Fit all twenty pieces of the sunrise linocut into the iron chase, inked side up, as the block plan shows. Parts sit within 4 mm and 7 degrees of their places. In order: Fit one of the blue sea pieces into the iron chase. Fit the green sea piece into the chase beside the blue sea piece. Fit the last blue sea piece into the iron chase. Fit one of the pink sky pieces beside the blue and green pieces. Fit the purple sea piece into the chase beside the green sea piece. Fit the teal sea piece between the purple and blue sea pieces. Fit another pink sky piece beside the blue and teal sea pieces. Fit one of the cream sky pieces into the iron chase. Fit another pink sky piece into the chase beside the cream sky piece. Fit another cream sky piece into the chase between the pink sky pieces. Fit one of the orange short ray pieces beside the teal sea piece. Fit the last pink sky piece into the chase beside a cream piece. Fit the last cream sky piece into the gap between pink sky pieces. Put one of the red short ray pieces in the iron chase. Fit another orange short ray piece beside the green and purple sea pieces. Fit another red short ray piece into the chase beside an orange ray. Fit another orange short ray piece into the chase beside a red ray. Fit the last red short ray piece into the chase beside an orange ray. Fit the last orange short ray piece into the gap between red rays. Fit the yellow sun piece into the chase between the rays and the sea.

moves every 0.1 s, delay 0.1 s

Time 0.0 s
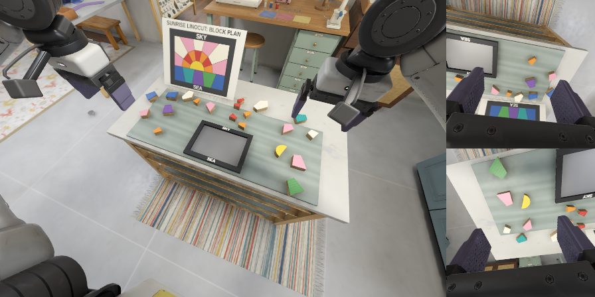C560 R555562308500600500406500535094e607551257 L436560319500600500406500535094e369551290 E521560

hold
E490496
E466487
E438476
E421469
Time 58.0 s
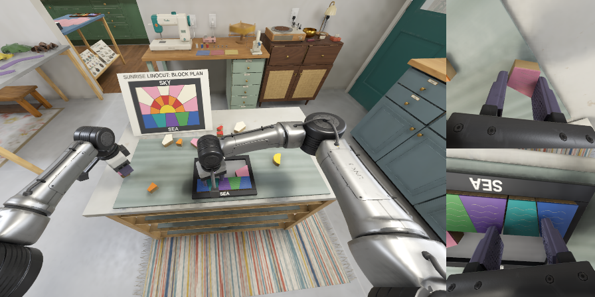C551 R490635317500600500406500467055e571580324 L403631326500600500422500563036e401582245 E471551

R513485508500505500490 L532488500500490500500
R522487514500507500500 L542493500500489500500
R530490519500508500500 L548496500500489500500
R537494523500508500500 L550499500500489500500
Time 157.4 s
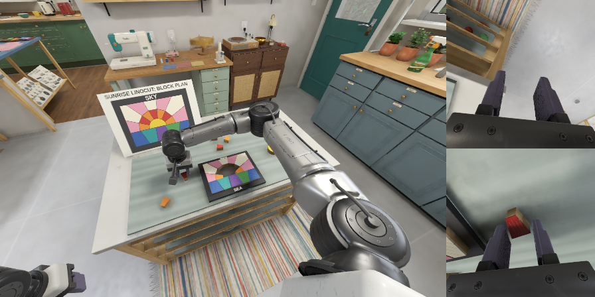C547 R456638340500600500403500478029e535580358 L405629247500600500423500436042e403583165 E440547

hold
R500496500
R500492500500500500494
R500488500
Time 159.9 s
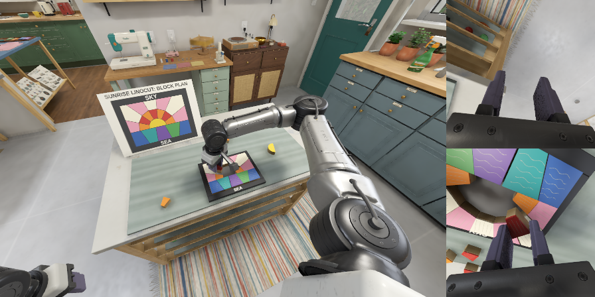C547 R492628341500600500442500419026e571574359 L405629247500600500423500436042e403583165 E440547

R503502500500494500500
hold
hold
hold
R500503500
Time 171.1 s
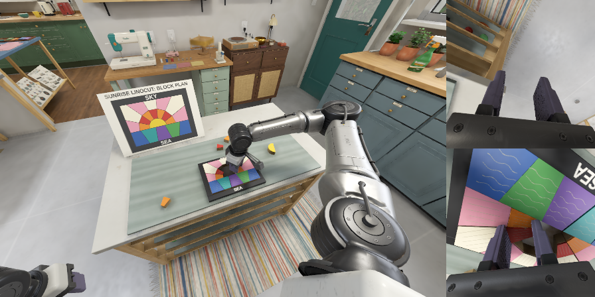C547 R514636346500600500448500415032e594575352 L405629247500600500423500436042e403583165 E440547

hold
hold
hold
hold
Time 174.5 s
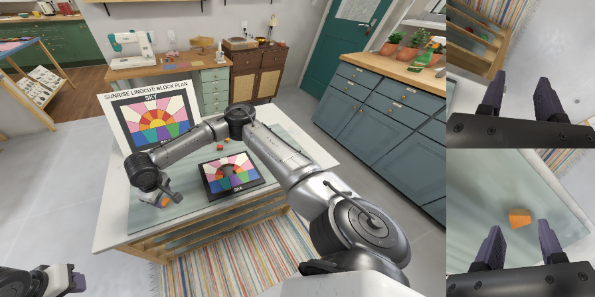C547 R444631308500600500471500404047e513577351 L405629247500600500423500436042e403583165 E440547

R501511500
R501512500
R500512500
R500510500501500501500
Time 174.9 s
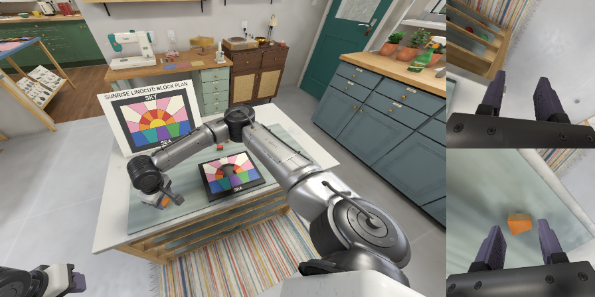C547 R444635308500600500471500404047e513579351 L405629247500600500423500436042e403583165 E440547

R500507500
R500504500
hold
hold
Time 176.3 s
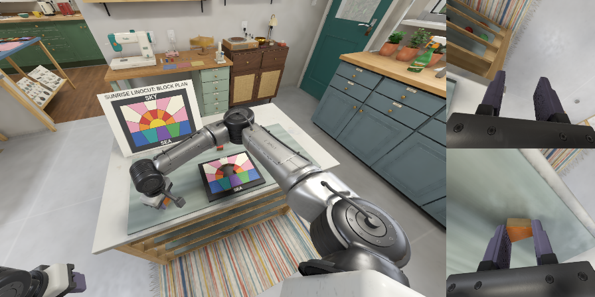C547 R444638308500600500472500404032e513581351 L405629247500600500423500436042e403584165 E440547

R500486500
R500488500
R500492500
R500496500
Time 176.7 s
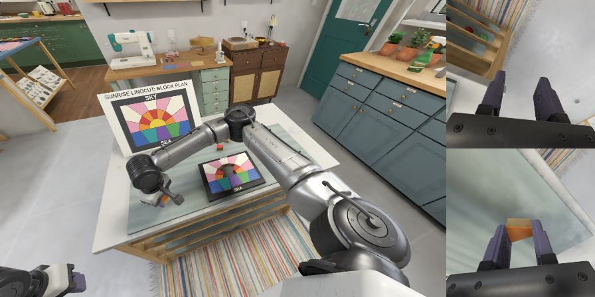C547 R444633308499600500471500404032e514578351 L405629247500600500423500436042e403584165 E440547

hold
hold
R506492504500499500500
R514485508500498500500
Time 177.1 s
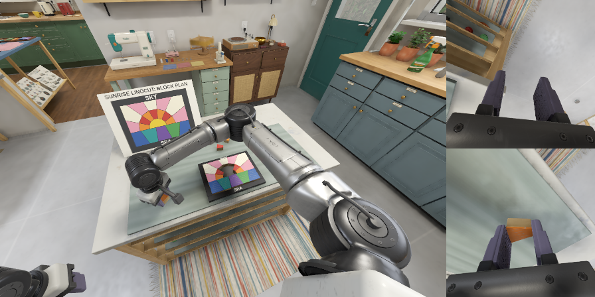C547 R444632308499600500471500404032e514578351 L405629247500600500423500436042e403583165 E440547

R523484514500497500500
R530487519500497499500e532490513
R538492524500497499500e542492514
R544496527500497500500e551496514
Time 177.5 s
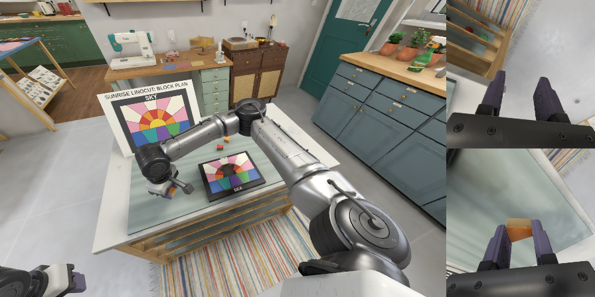C547 R453626314499600501475500403032e524574355 L405629247500600500423500436042e403584165 E440547

R548499529500497500500
R547500529500497499500
R547500529500497499500
R546500528
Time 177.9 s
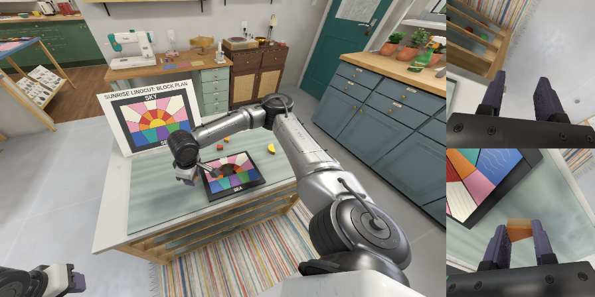C547 R473624326499600500480500402032e547573360 L405629247500600500423500436042e403583165 E440547

R547502528500498500500
R546504528500497500500
R542505526500496499500
R536505523500497499500
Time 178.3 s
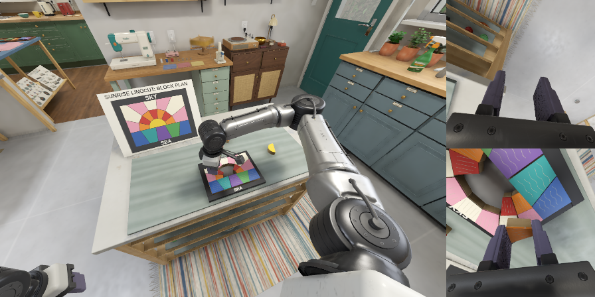C547 R493625338499600500483500401032e572574359 L405629247500600500423500436042e403583165 E440547

R529505519500497500500
R522505514500497500500
R515504509
R508504505500499500500
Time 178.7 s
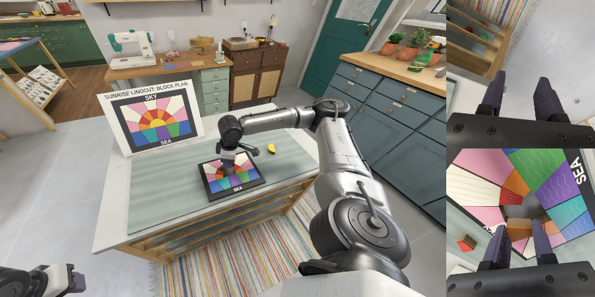C547 R506627346500600500488500401032e587574355 L405629247500600500423500436042e403583165 E440547

R504503503500499500500
R501501501
hold
hold
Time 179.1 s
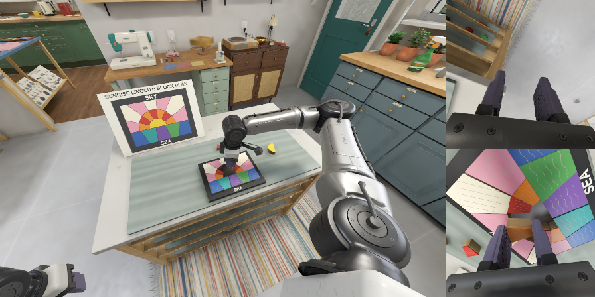C547 R508628348500600500490500401032e589574354 L405629247500600500423500436042e403583165 E440547

R500503500
R500506499
R500509499
R500510500501499500500
R500511500
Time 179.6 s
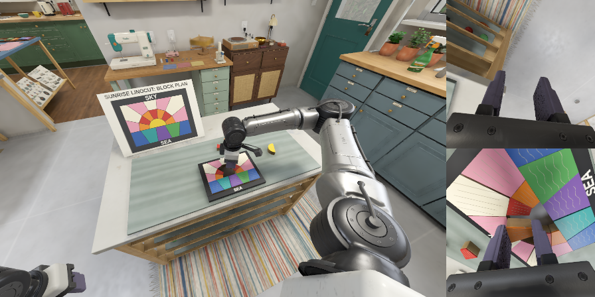C547 R508631347500600500490500401032e589575354 L405629247500600500423500436042e403583165 E440547

R500512500500500500500
R500509501
R501505502
R501502502
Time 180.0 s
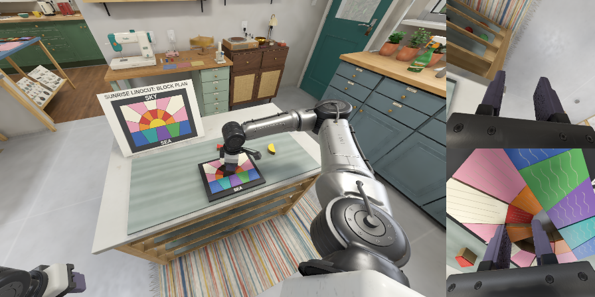C547 R508635347500600500490500400032e588575354 L405629247500600500423500436042e403583165 E440547

R501501502
R501501501
hold
hold
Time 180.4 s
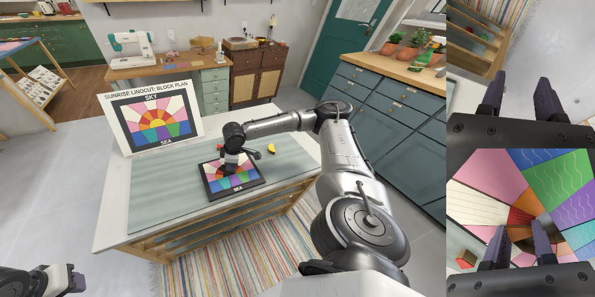C547 R508636348500600500490500400032e589575354 L405629247500600500423500436042e403583165 E440547

hold
R500500501500500500514
R500500501500500500505
hold
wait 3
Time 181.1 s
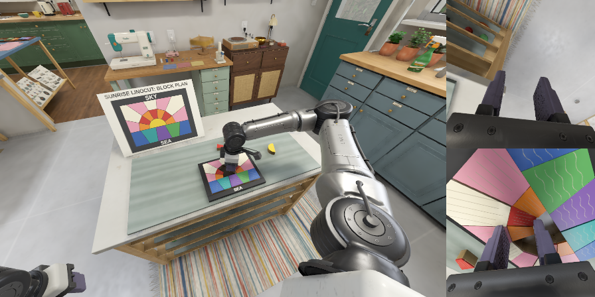C547 R508636348500600500490500400037e589575354 L405629247500600500423500436042e403583165 E440547

hold
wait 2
R500495500
R500491501
R497488506500498500500
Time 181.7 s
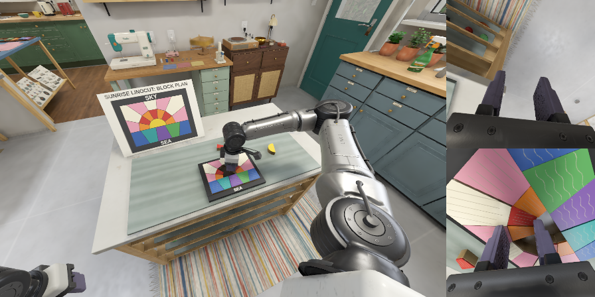C547 R508635348500600500490500400037e589575354 L405629247500600500423500436042e403583165 E440547

R494487513500496500505
R489488521500495500500
R485492529500494500500
R481497537500493500500
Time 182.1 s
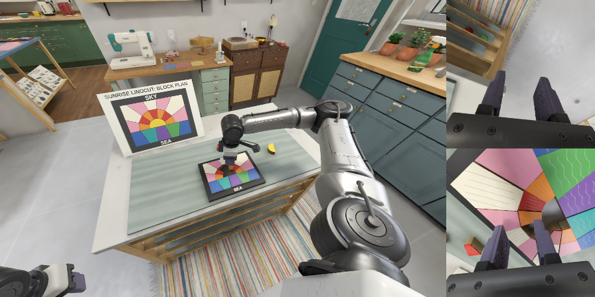C547 R506630353500600500495500400038e587575355 L405629247500600500423500436042e403583165 E440547

R479500542500493500500e476497508 Le500501500
R480501541501493500500
R482501537501493500500
R486503528501493500500
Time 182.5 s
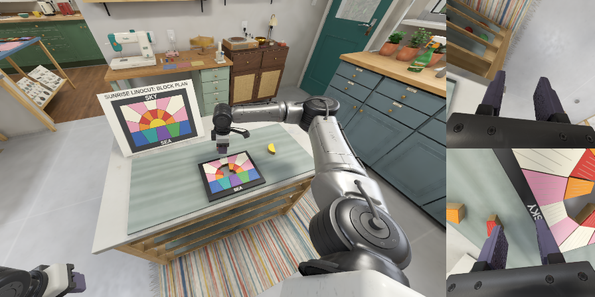C547 R498629370500600500505500400042e578574358 L405629247500600500423500436042e403584165 E440547

R489502522501493500500
R493502515500494500500
R496502509500495500500
hold
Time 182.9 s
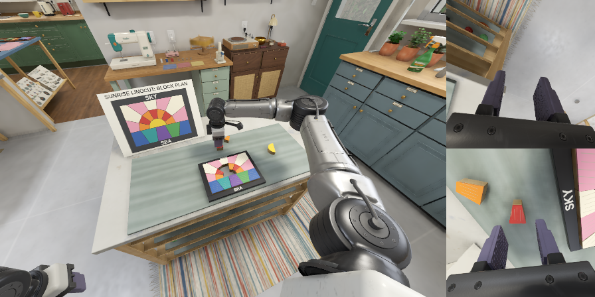C547 R493630380500600500515500401042e571575359 L405629247500600500423500436042e403584165 E440547

R500501501
hold
hold
R500504500
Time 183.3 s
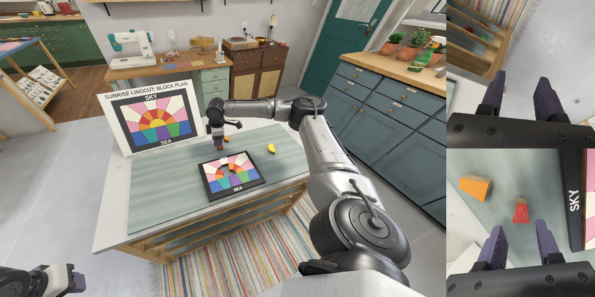C547 R492631381500600500517500402042e570575359 L405629247500600500423500436042e403584165 E440547

R500508500
R500511499
R500512499
R500511500
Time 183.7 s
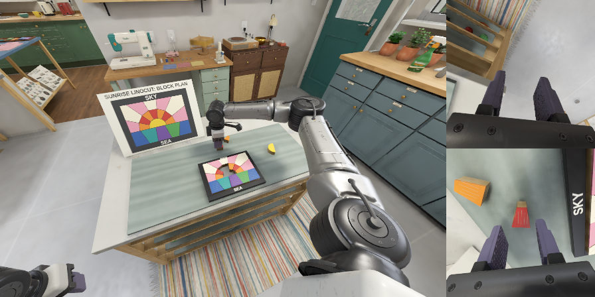C547 R492634381500600500517500402042e570575359 L405629247500600500423500436042e403584165 E440547

R500510500
R500507500
R500504500
hold
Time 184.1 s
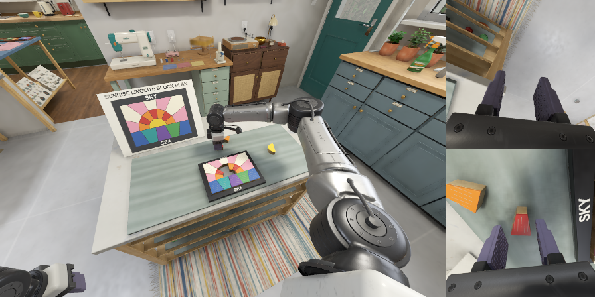C547 R492638381500600500517500402042e570577359 L405629247500600500423500436042e403584165 E440547

hold
R499500500500500500480
hold
R500500500
hold
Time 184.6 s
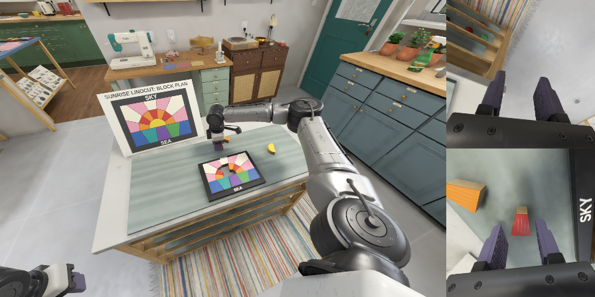C547 R492638381500600500517500402040e569577359 L405629247500600500423500436042e403584165 E440547

hold
hold
hold
R500496500500500500494
R500492500
